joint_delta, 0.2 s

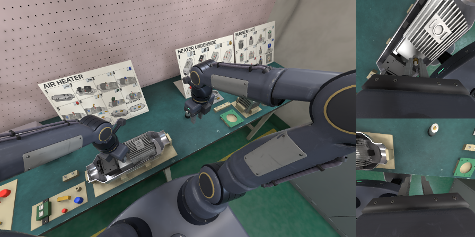R joints 12 -7 10 120 -21 67 -4, 311 -280 192, 0 0 -100, 16 -99 0, 30. L joints -17 24 17 119 -30 53 1, 337 64 112, 0 -1 -100, -80 -59 0, 14. Torso joints 517. Base. Head -29 53. Camera 36 -36 672, 52 -29 -80, -49 -87 0

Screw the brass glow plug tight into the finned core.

L549509557499476512232486 B500500500
